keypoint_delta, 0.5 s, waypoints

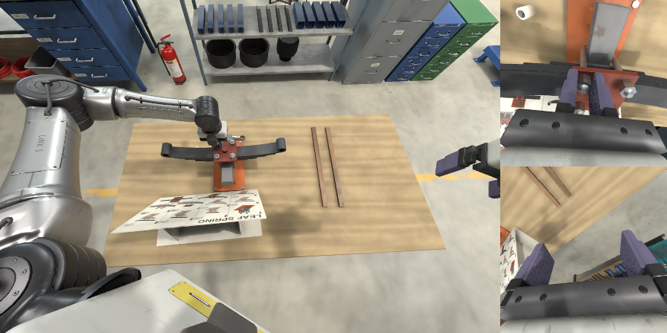R 463 358 120, 0 100 0, 89 0 -46, 94. L -129 608 349, 0 100 0, 100 0 0, 19. Base. Camera 1595, 0 93 38, 100 0 0

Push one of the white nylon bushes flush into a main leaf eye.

R500500500 L500481500515500499485500501 B500500500
